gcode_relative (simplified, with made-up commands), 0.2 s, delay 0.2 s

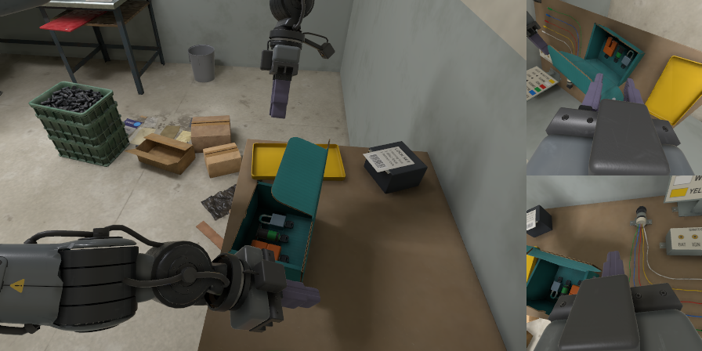R 670 25 194, 60 55 -58, 65 -76 -5, 0. L 441 300 283, 18 -47 -86, -52 70 -49, 41. Base. Camera 729 -185 651, -39 59 -70, 83 56 1

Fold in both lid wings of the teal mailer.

T2 G91 G1 X23.2 Y19.7 Z-12.5 A-4.5 B3.0 C5.2 S77.6
